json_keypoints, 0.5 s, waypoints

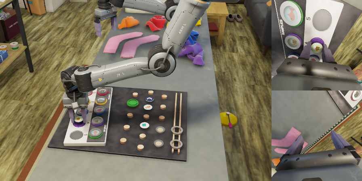R 490 -188 238, 0 0 -100, 57 82 0, 94. L 509 301 47, -1 0 -100, 99 14 -1, 38. Base. Camera 120 1257 859, 13 -82 -56, -99 -15 -1
{"right": {"points": [490.5, -188.1, 357.6, 457.8, -234.8, 237.6, 523.2, -141.5, 237.5]}, "left": {"points": [509.9, 301.7, 167.1, 537.6, 305.6, 46.8, 479.9, 297.2, 47.3]}, "base": [0.0, 0.0, 0.000]}

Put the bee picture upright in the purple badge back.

{"right": {"points": [490.1, -187.9, 357.3, 457.2, -234.6, 237.3, 522.7, -141.3, 237.2]}, "left": {"points": [509.4, 301.1, 163.4, 542.0, 305.9, 43.2, 475.4, 296.0, 43.6]}, "base": [0.0, 0.5, 0.000]}
